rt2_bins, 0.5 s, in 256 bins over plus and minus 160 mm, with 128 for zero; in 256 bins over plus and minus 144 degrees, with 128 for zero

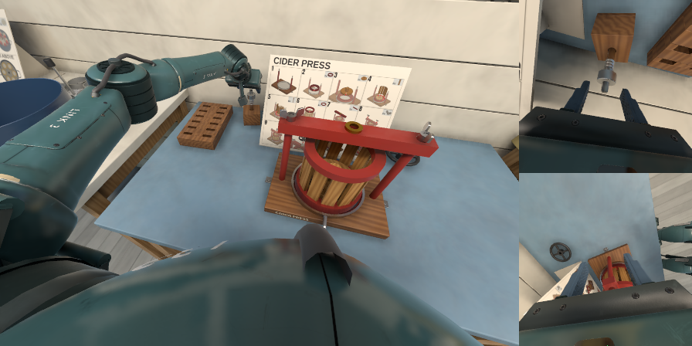R 441 -357 1036, 0 1 -100, -98 19 0, 64. L 777 226 863, 70 0 -71, -1 100 -1, 56. Base. Head 14 51. Camera 104 19 1220, 61 16 -77, 25 -97 0

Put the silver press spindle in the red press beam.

0 128 128 128 128 128 128 107 128 128 113 128 128 128 125 128 128 128 128 128
